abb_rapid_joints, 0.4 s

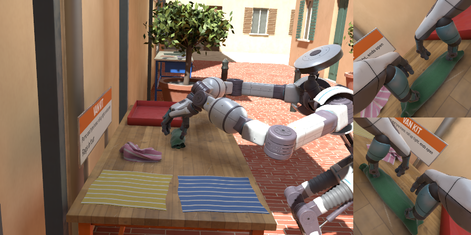R joints 124 33 -84 95 57 -60 46, 895 0 902, 16 6 -99, 91 38 17, 60, tips 21 18 153, 30 98 154, 6 98 155. L joints 114 44 -69 97 58 -63 33, 896 132 903, 16 -5 -99, -92 36 -17, 61, tips 21 -17 154, 30 -98 155, 5 -99 155. Torso joints 270. Base. Camera 881 1900 1459, 0 -97 -26, -100 -2 4
T_ROB_R: MoveAbsJ [124.4,33.3,-84.0,94.6,56.7,-59.5,45.9], vmax, fine, tool0;
T_ROB_R: g_MoveTo 59.6;
T_ROB_R: Set_thumb [21.4,17.8,153.0];
T_ROB_R: Set_index [30.0,97.7,154.4];
T_ROB_R: Set_middle [5.6,97.8,154.8];
T_ROB_L: MoveAbsJ [114.0,43.8,-69.3,97.5,57.6,-62.6,33.2], vmax, fine, tool0;
T_ROB_L: g_MoveTo 60.9;
T_ROB_L: Set_thumb [21.4,-17.1,153.6];
T_ROB_L: Set_index [30.1,-98.2,154.9];
T_ROB_L: Set_middle [5.3,-98.5,154.6];
Set_torso [269.8];
Set_base [0.0,0.0,0.0];

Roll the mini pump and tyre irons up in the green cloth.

T_ROB_R: MoveAbsJ [124.1,32.9,-83.9,93.4,56.7,-58.9,45.2], vmax, fine, tool0;
T_ROB_R: g_MoveTo 59.2;
T_ROB_R: Set_thumb [21.4,17.8,154.0];
T_ROB_R: Set_index [30.0,97.1,154.4];
T_ROB_R: Set_middle [5.6,97.1,154.8];
T_ROB_L: MoveAbsJ [113.8,43.3,-69.2,96.2,57.6,-61.9,32.4], vmax, fine, tool0;
T_ROB_L: g_MoveTo 59.6;
T_ROB_L: Set_thumb [21.3,-18.1,153.8];
T_ROB_L: Set_index [30.1,-98.4,154.9];
Set_base [0.1,0.0,0.0];
